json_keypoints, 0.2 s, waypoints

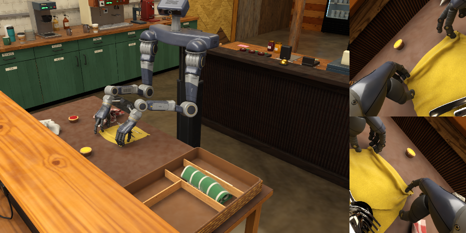R 549 -125 20, 1 0 -100, 95 31 1, 75, tips 15 14 124, 24 81 125, 4 127 121, -10 40 66, -22 39 60. L 563 90 15, 0 0 -100, -99 17 0, 37, tips 15 -24 124, 21 -76 125, 4 -77 125, -12 -72 122, -27 -74 109. Base. Camera 1514 1401 964, -65 -62 -44, -69 72 0
{"right": {"points": [547.7, -125.0, 139.8, 503.8, -139.2, 19.3, 594.2, -110.2, 20.3], "thumb": [15.0, 13.7, 124.2], "index": [23.7, 80.6, 125.4], "middle": [4.2, 126.7, 120.7], "ring": [-9.5, 40.1, 66.0], "little": [-21.6, 39.2, 60.0]}, "left": {"points": [562.3, 89.5, 134.8, 534.5, 94.9, 14.7, 591.0, 85.0, 14.9], "thumb": [14.9, -24.4, 123.9], "index": [21.0, -76.3, 125.2], "middle": [4.3, -77.2, 124.8], "ring": [-12.4, -71.9, 121.7], "little": [-27.5, -73.8, 109.2]}, "base": [0.0, 0.0, 0.000]}

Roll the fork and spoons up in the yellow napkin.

{"right": {"points": [547.9, -125.3, 145.1, 504.1, -139.5, 24.6, 594.1, -110.6, 25.6], "thumb": [15.1, 13.1, 124.2], "index": [23.6, 80.5, 125.4], "middle": [4.3, 126.1, 120.3], "ring": [-9.6, 40.1, 65.8], "little": [-21.4, 39.2, 59.4]}, "left": {"points": [562.3, 89.9, 140.1, 531.6, 95.9, 20.1, 593.2, 85.1, 20.1], "thumb": [14.9, -19.4, 124.9], "index": [21.0, -78.3, 126.2], "middle": [4.3, -80.2, 125.8], "ring": [-12.4, -75.9, 121.7], "little": [-27.5, -76.8, 110.2]}}
